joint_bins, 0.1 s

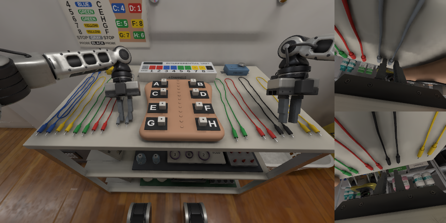R joints 118 51 -136 80 -55 109 19, 366 -374 56, -64 1 -77, -1 -100 0, 20. L joints 90 26 -101 68 127 -108 -128, 411 145 16, -68 -9 -73, 14 -99 0, 19. Torso joints 229. Base. Head 0 46. Camera 121 0 344, 70 0 -72, 0 -100 0

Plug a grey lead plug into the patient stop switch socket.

128 128 128 128 128 128 128 47 128 128 128 128 128 128 128 0 128 128 128 128 128 128
